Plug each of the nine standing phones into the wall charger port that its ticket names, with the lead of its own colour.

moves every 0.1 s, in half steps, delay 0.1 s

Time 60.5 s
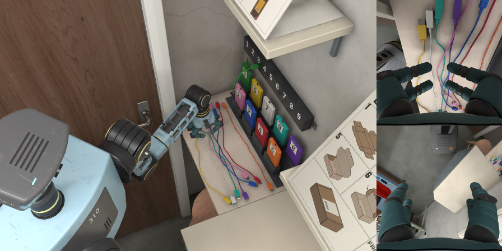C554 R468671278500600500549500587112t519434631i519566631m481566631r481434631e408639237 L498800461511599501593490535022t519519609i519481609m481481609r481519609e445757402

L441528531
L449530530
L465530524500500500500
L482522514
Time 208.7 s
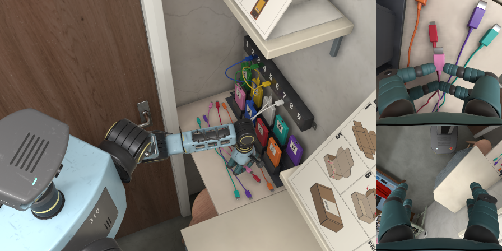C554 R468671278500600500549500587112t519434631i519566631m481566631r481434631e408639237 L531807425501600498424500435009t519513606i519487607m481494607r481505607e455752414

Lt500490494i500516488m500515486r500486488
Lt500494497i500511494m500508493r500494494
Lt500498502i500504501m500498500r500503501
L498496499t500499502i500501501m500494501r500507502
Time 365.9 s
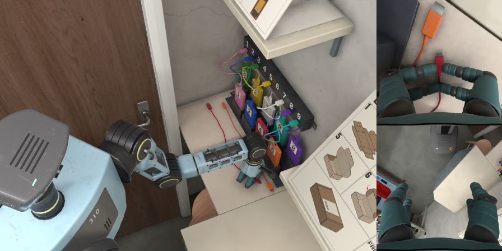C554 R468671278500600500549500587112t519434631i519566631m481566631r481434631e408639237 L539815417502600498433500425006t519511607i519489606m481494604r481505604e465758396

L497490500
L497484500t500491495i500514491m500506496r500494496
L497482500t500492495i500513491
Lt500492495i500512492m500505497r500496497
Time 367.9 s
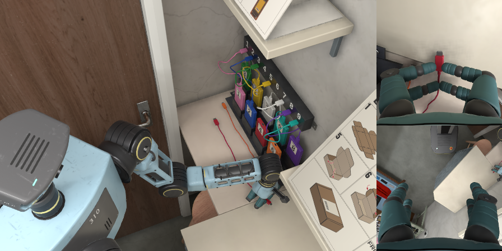C554 R468671278500600500549500587112t519434631i519566631m481566631r481434631e408639237 L547809394498600502425499433007t519511608i519488610m481493606r481507606e471758387

L528514461t500498499i500506495
L515510476t500499500i500502499
L507510487t500501500i500499500m500499500r500501500
Lt500503500i500497500m500497500r500503500
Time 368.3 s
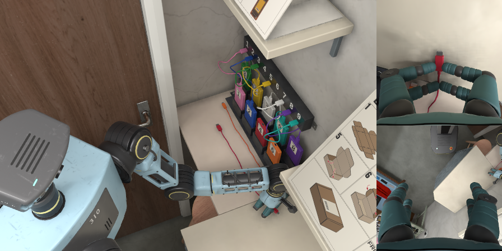C554 R468671278500600500549500587112t519434631i519566631m481566631r481434631e407639237 L552812388498600503424500435008t519511609i519487610m481493606r481507606e476756384

L498500499t500505499i500495499m500494500r500506500
L498488499t500508500i500493499m500490502r500509502
L497474500t500505500i500496499m500491502r500508502
L497458500r500506502
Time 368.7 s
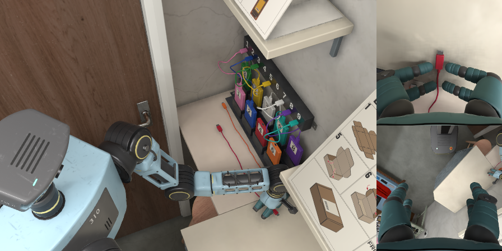C554 R468671278500600500549500587112t519434631i519566631m481566631r481434631e407639237 L552812387498600502424500435021t519518608i519481609m481486607r481514607e476756384

L497448500
L497456500t500500501m500498501r500502501
hold
hold
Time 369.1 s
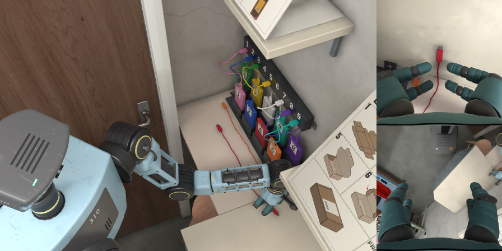C554 R468671278500600500549500587112t519434631i519566631m481566631r481434631e407639237 L552805387498600502424500435022t519519609i519480609m481482608r481518609e476756384

hold
L498498499
hold
L500490497
L501472491
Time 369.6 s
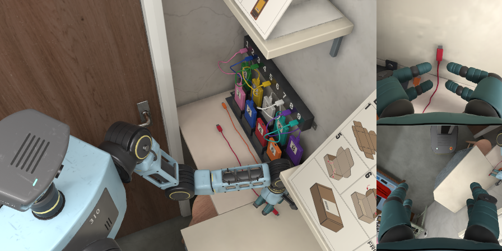C554 R468671278500600500549500587112t519434631i519566631m481566631r481434631e407639237 L552804387498600502424500435022t519519609i519480609m481481609r481519609e476756384

L502460487
L502456487
L501464488
hold
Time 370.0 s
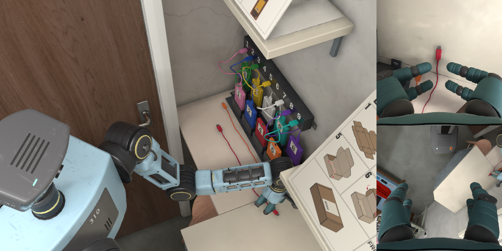C554 R468671278500600500549500587112t519434631i519566631m481566631r481434631e407639237 L552799385498600502424500435022t519519609i519480609m481481609r481519609e477756383

L500488497
hold
hold
hold
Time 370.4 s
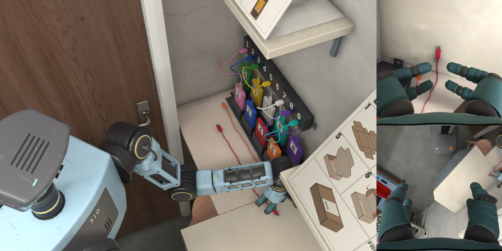C554 R468671278500600500549500587112t519434631i519566631m481566631r481434631e407639237 L553797385498600502424500435022t519519609i519480609m481481609r481519609e478755383

L478496496505484493500
L456494496510466485500
L433502504517442470500
L418510515519422460500
L412518533518408451500
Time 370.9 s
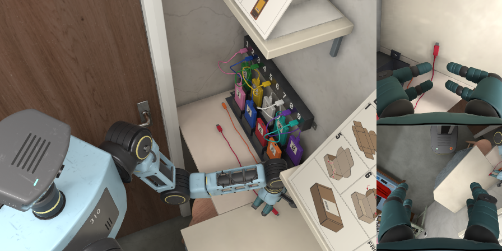C554 R468671278500600500549501587112t519434631i519566631m481566631r481434631e407639237 L548797385504600507435508424022t519519609i519480609m481481609r481519609e470758381

L411524552512402449500
L418526574504398449500e361498481
L422526592494398449500e374490511
L428522608484398454500e396486536
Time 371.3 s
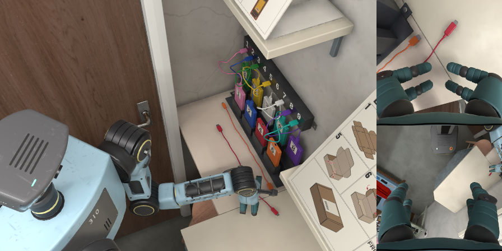C554 R468671278500600500549500587112t519434631i519566631m481566631r481434631e408639237 L533801394525594523495525403022t519519609i519480609m481481609r481519609e442761376

L433518621476398458500e420486533
L441510635468396465500e450490538
L446504644461396472500e485496528
L453500651457396481500e522504528
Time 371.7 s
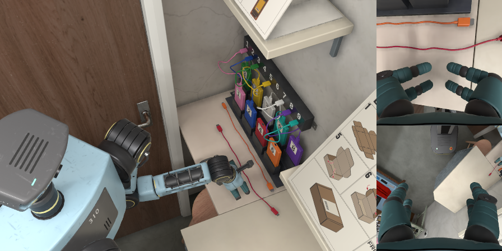C554 R468671278500600500549500587112t519434631i519566631m481566631r481434631e408639237 L524803411532591527546510412022t519519609i519480609m481481609r481519609e432759380

L461496657454396489500e558510532
L467494659452398498500e590510550
L473490661452398505500e612504570
L480490658452398512500
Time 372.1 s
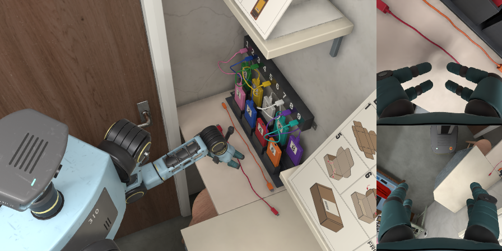C554 R468671278500600500549500587112t519434631i519566631m481566631r481434631e408639237 L518803436525595520587487452022t519519609i519480609m481481609r481519609e439760386

L485490652454398519500
L490496628459402522500
L494504601466410523500
L496516564478436516500
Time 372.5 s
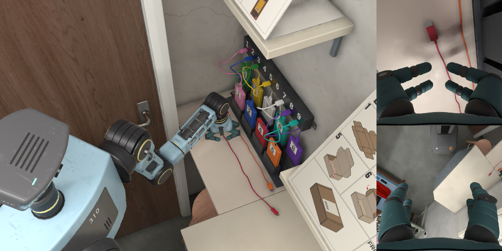C554 R468671278500600500549500587112t519434631i519566631m481566631r481434631e408639237 L515803460510599504599490510022t519519609i519480609m481481609r481519609e459757401

L497524532490462510500
L497520510
L497512500
hold
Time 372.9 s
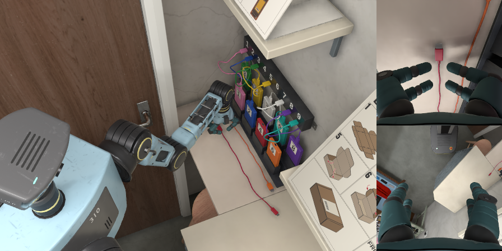C554 R468671278500600500549500587112t519434631i519566631m481566631r481434631e407639237 L514806468502600496592500538022t519519609i519480609m481481609r481519609e468752408

hold
hold
hold
hold
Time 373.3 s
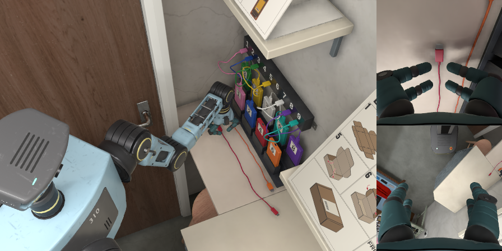C554 R468671278500600500549500587112t519434631i519566631m481566631r481434631e408639237 L514807468502600497592500539022t519519609i519480609m481481609r481519609e468752408

hold
L496508499
L496520499
L496528499
L497530498502500501500
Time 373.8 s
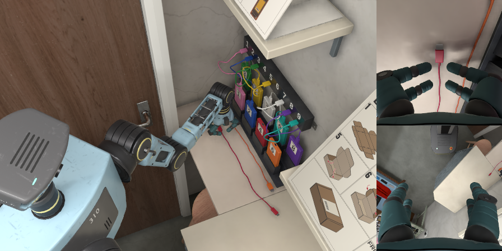C554 R468671278500600500549500587112t519434631i519566631m481566631r481434631e408639237 L514808468502600497592500538022t519519609i519480609m481481609r481519609e468752408

L498526499505500503500
L497522500511500505500
L497518500
L496518499
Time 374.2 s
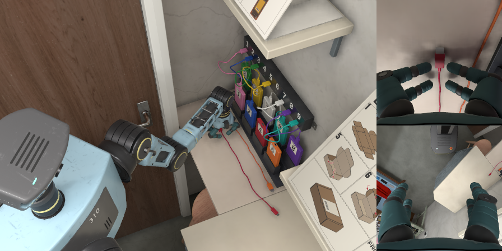C554 R468671278500600500549501587112t519434631i519566631m481566631r481434631e408639237 L514813468500600499592501538022t519519609i519480609m481481609r481519609e468753408

hold
hold
Lt500495500i500505500m500504501r500496501
L498508499
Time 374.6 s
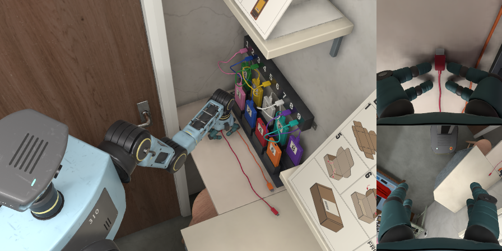C554 R468671278500600500549500587112t519434631i519566631m481566631r481434631e408639237 L514814468499600502592500538022t519519609i519481609m481482608r481519608e468753407

Lt500495500m500504501r500496501
Lt500495500i500504500m500504501r500496501
Lt500501500i500499500m500504501r500496501
Lm500504501r500496501
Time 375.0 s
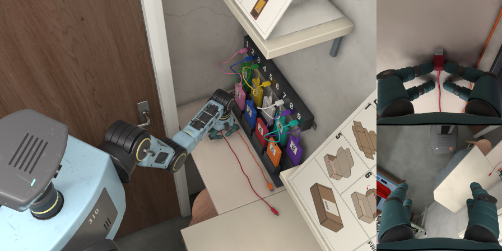C554 R468671278500600500549500587112t519434631i519566631m481566631r481434631e408639237 L514814468499600501592500539013t519513609i519485609m481486608r481514608e468753407

Lm500504501r500496501
Lm500504501r500496501
Li500499501m500504501r500496501
Lm500504501r500496501
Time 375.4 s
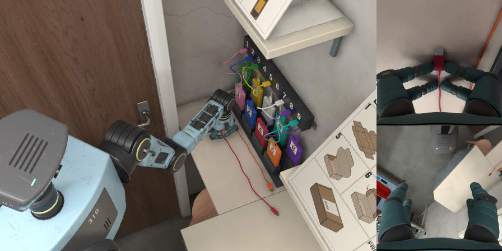C554 R468671278500600500549500587112t519434631i519566631m481566631r481434631e408639237 L514815468499600501592500539014t519515608i519484608m481491608r481508608e468753407

Lt500501501m500504501r500496501
hold
Lm500504501r500496501
hold
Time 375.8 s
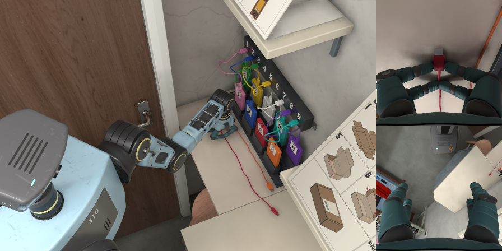C554 R468671278500600500549500587112t519434631i519566631m481566631r481434631e408639237 L514814468499600501592500539015t519515609i519484609m481494609r481506609e468753407

Lm500505500r500495500
hold
L497510500502500501500t500497499i500504498m500504497r500496497
Lt500492495i500512492m500512490r500488490
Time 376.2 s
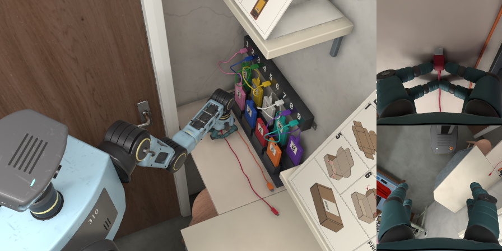C554 R467671278500600500549500587112t519434631i519566631m481566631r481434631e408639237 L514814468500600501592500539016t519515609i519484609m481494610r481506610e468753407

Lt500488490i500518485m500518483r500482483
Lt500488490i500518485m500519482r500481482
Li500517486
Lt500490493
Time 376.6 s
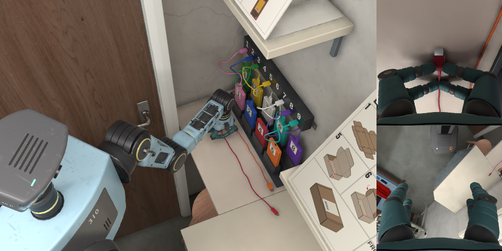C554 R468671278500600500549500587112t519434631i519566631m481566631r481434631e408639237 L514815468499600501592500539009t519512606i519487607m481494608r481506608e468753407

hold
L497506500
hold
L497502500
L497496500
L497488500
L497476500
